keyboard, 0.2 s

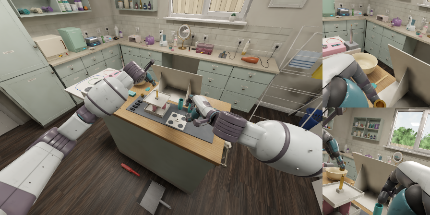R 133 435 442, -36 82 44, 8 -44 90, 20, tips 24 30 133, 25 87 135, 9 54 93. L -61 422 708, 52 78 35, 54 1 -84, 7, tips 21 -38 153, 24 -76 155, 9 -56 79. Base. Head 0 43. Camera 649, 0 68 73, 100 0 0

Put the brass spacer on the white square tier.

L> d15 r20 s25 x7
